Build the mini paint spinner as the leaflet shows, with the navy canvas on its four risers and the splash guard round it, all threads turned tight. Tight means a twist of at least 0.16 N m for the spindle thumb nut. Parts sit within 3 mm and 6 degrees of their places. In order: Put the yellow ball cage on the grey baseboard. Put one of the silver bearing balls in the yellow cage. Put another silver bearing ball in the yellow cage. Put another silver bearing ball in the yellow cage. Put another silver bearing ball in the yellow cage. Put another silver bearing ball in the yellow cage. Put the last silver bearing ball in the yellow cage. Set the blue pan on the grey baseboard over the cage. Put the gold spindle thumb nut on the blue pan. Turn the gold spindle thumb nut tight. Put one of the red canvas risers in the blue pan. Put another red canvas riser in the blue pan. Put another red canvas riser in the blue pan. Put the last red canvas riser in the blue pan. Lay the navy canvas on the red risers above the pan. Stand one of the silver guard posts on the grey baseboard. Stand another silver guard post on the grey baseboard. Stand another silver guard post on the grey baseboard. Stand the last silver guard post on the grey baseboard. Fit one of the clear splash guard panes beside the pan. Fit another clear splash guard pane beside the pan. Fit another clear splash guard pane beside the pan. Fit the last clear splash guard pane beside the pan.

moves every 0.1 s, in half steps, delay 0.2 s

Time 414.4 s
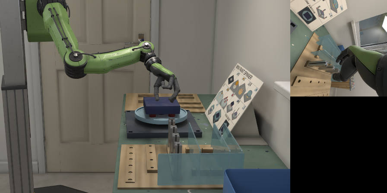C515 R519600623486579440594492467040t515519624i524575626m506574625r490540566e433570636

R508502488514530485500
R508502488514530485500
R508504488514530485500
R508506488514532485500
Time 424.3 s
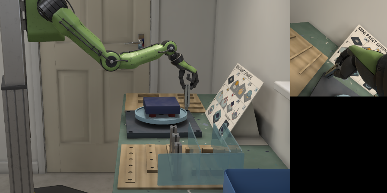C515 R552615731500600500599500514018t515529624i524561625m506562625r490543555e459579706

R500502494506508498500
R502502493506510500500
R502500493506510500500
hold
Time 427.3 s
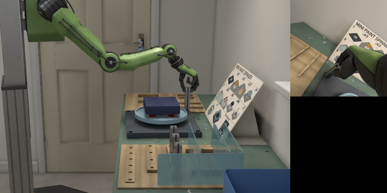C515 R553618730500600505600500506018t516529624i523562625m507562625r490543555e459580705

hold
R500502500
R500502500
Rt501517495i499490497m499495498
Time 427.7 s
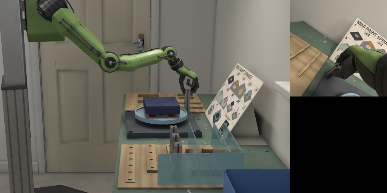C515 R553620730500600505600500506018t515529624i523562625m507562625r490543555e458580705

Rt500506499i500497499m500498499
Rt500499500i500501500m500501500
Rt500498500i500502500m500502500
Rt500497500i499503500m500503500
Rt500496500i499504500m500504500
Rt500492500i500510500m500509500r500498505
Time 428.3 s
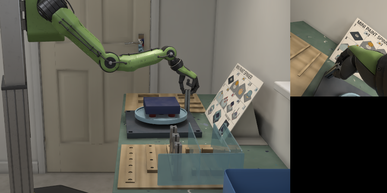C515 R553621730500600505600500506023t515526625i523564625m507564625r490543555e458580705

Rt500494500m500508500r500497506
Ri501506500r500497507
Rr500499506
hold
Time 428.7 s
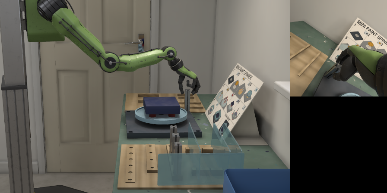C515 R553621730500600505600500506039t515520625i523573626m507573625r490540560e458580705

Rr500501503
hold
Rr500500501
hold
hold
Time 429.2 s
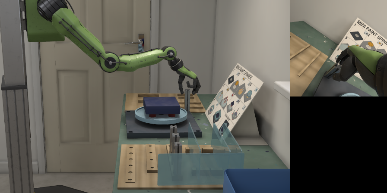C515 R553621730500600505600500506040t515519625i523574626m507574625r490540566e458580705

R500480500
R500458500
R499446496500502500500
R498448489500504500500
R496460474500508500500
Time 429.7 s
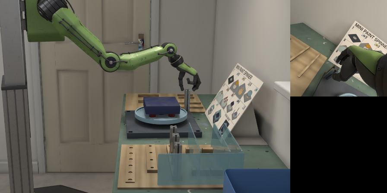C515 R553615730500600505600499506040t515519625i523574626m507574625r490540566e459580705

R493474458499512501500
R485488435499520501500
R482494414500526500500
R480498403499532501500
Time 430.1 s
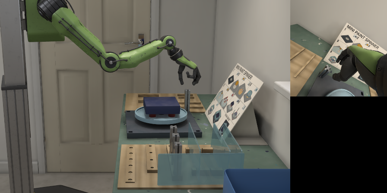C515 R552607723501600504600499499040t515519625i523574626m507574625r490540566e459580702

R479498398499534501500
R480498400499534501500
R480500400499536501500
R482500401499536501500
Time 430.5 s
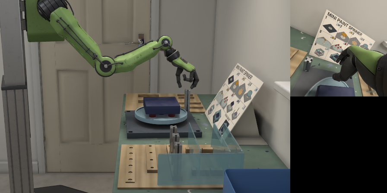C515 R547607702501600504597500475040t515519625i523574626m507574625r490540566e456583689

R482500404499536501500
R481498407499536501500
R483500411499536501500
R482500414499536501500
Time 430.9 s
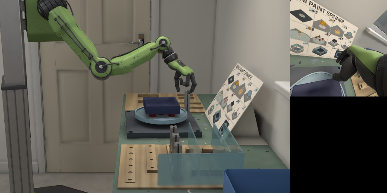C515 R543607681502600503586500450040t515519625i523574626m507574625r490540566e453583676

R482500417499534501500
R482500420497534500500
R483500421500536500500
R485500423499536501500
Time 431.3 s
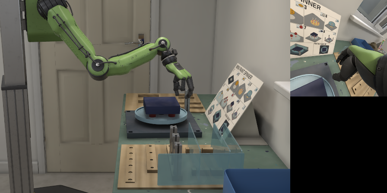C515 R540607663502600502570500429040t515519625i523574626m507574625r490540566e451580666

R485500423499536501500
R483502424499536501500
R485500425499536501500
R485500425499536501500
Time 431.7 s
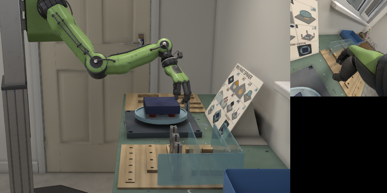C515 R536607646502600501548500412040t515519625i523574626m507574625r490540566e451576659

R483500421499536501500
R484502418499536501500
R484502413499534501500
R481502407497532500500
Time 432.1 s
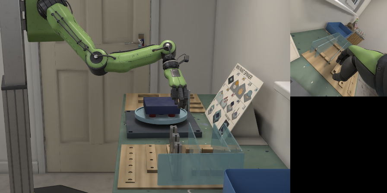C515 R534607632501600501526500404040t515519625i523574626m507574625r490540566e453571654

R479504401497530500500
R480508403499522501500
R483510411500514500500
R487510434500506500500
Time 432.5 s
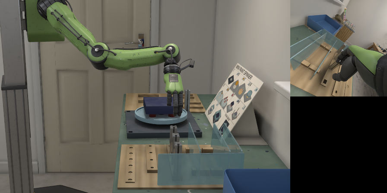C515 R530608612501600500502500400040t515519625i523574626m507574625r490540566e455564650

R488508457
R493506480
R498502494
hold
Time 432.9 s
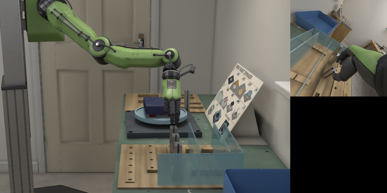C515 R527611596500600500495500400040t515519625i523574626m507574625r490540566e458558647

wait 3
R500508503499496501500
R500516503500490503500
R500528503500490503500
R500536500500494500500
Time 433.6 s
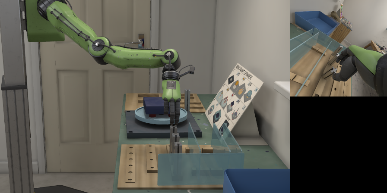C515 R527611596500600500496500400040t515519625i523574626m507574625r490540566e457559647

R499538501500496497500
R500530500
R500516500
R500504500
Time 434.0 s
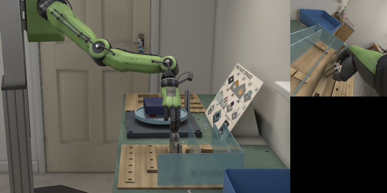C515 R527619596499600500502500400040t515519625i523574626m507574625r490540566e457560648

R500500500500500500500
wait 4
Rt500506500i500495500m500496501
hold
Rt500506500i500495500m500495500
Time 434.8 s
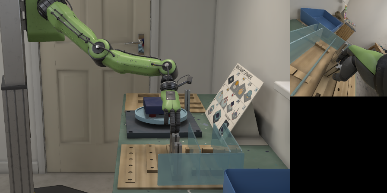C515 R527621596500600500503500400040t515519625i523574626m507574625r490540566e457561649

Rt500505500i500494500m500494500
Rt500505500i500495500m500494500
Rt500505500i500494500m500494500
Rt500505500i500494500m500494500
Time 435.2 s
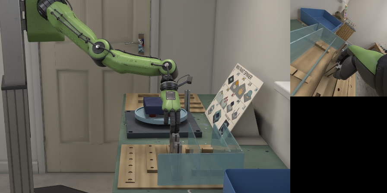C515 R527621596500600500503500400027t515526625i523568626m507568626r490540566e457561649

Rt500502499i500499499m500498499
Rt501510497i500496499m499496498r500500499
Rt502519494i499493497m499493496r500500497
Rt502523492i499490496m499490495
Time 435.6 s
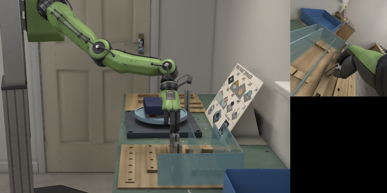C515 R527621596500600500503500400021t515527625i524563626m507563626r490540566e457561649

Rr500500497
Ri498489497m500489496r500500497
hold
Rr500500497
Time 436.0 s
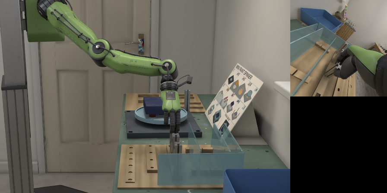C515 R527621596500600500503500400018t515530624i524563625m506563625r490540563e457561649

hold
Rr500501497
hold
R500496500
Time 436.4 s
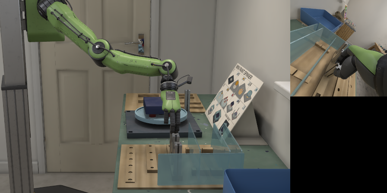C515 R527621596500600500503500400018t515530624i523563625m507563625r490540559e457561649

R500480500500504500500r500501498
R500458500500510500500
R497436500500516500500
R492424497500520500500
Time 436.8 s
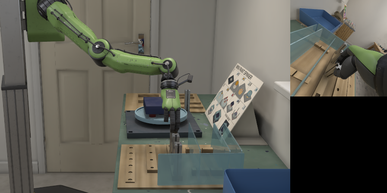C515 R527619596500600500502500400018t515530624i523563625m507563626r490541557e457561648

R483426493500524500500
R474430489500528500500
R467430484501532501500
R463426482501534501500
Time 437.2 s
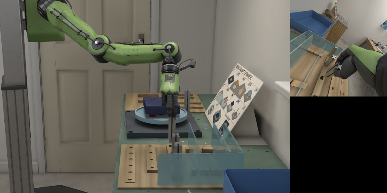C515 R524603595500600500484500401018t515530624i523563625m507563626r490542556e457556645

R460428482500532500500
R460434482500530500500
R467450487501522501500
R476468492501514501500
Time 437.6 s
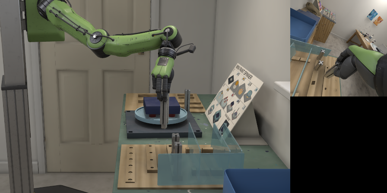C515 R518589591500600500464500407018t515530624i523563625m507563626r490542556e457550641

R489486497500508500500
hold
hold
R499498501
